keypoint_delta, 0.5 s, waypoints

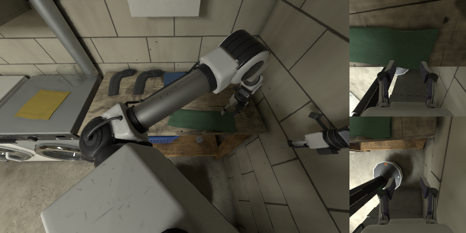R 500 511 179, -19 96 18, 98 18 4, 60. L 321 595 402, -11 99 -5, 99 10 -12, 60. Camera 1550, 0 84 54, 100 0 0

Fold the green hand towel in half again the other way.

R500500500 L559538491494503516495498519
